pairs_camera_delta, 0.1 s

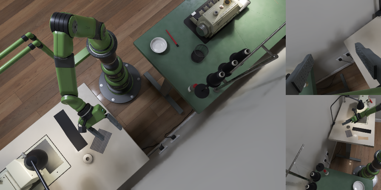R -141 165 878, 60 66 45, -80 51 31, 93. Camera 1201, 0 -17 -98

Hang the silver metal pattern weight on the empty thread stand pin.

position x=-25 y=+47 z=+28 rotation rx=-4.5 ry=+1.0 rz=+5.4 grip=-4
